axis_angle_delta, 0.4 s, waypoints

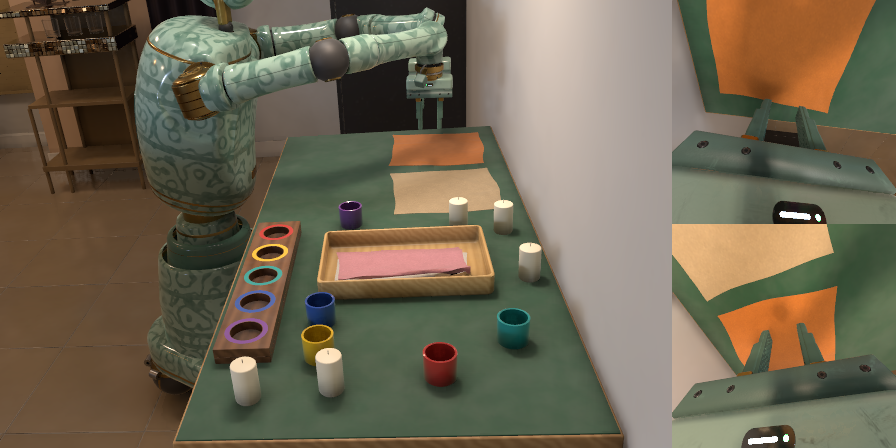R 648 -68 902, -1 0 -100, -100 3 1, 36. L 654 107 903, 0 0 -100, -100 5 0, 36. Base. Camera 620 -1774 1467, -12 89 -44, 99 10 -8

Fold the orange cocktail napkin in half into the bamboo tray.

right position: 1.6 0.6 -8.8; rotation: -0.01 0.04 1.00 1.0
left position: 1.2 0.2 -8.8; rotation: 0.04 -0.19 0.98 1.1
base: 0.0 0.0 0.0
